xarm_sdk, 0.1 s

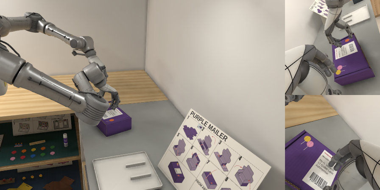R 585 15 125, -15 -2 -99, 98 13 -15, 45, tips 14 21 134, 25 83 136, 7 82 136, -11 81 131. L 602 214 191, 0 0 -100, -36 93 0, 40, tips 14 -23 134, 25 -79 135, 6 -79 135, -12 -79 132. Base. Camera 130 -1231 817, 43 80 -43, 89 -46 3
right.set_servo_cartesian([585.4, 14.6, 125.4, -171.4, 0.0, 97.7])
right.set_gripper_position(371)
right.move_thumb(13.7, 20.7, 134.2)
right.move_index(24.6, 82.6, 136.3)
right.move_middle(6.7, 81.8, 135.7)
right.move_ring(-11.5, 81.2, 131.2)
left.set_servo_cartesian([602.0, 214.4, 191.1, -179.9, -0.1, -158.6])
left.set_gripper_position(326)
left.move_thumb(14.0, -22.7, 134.3)
left.move_index(24.8, -78.8, 135.2)
left.move_middle(6.5, -78.5, 135.0)
left.move_ring(-11.7, -79.4, 131.5)
base.move(0.0, 0.0, 0.0)

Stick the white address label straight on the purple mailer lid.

right.set_servo_cartesian([573.1, -18.0, 150.4, -179.0, -0.3, 101.3])
right.set_gripper_position(361)
right.move_thumb(14.1, 20.6, 134.2)
right.move_index(24.6, 81.4, 135.3)
right.move_middle(6.9, 80.8, 135.7)
right.move_ring(-11.4, 81.0, 131.2)
left.set_servo_cartesian([601.4, 213.7, 191.3, -179.9, -0.1, -158.6])
left.set_gripper_position(330)
left.move_thumb(13.8, -23.4, 133.8)
left.move_ring(-11.8, -80.1, 131.5)
base.move(-0.1, 0.0, 0.0)
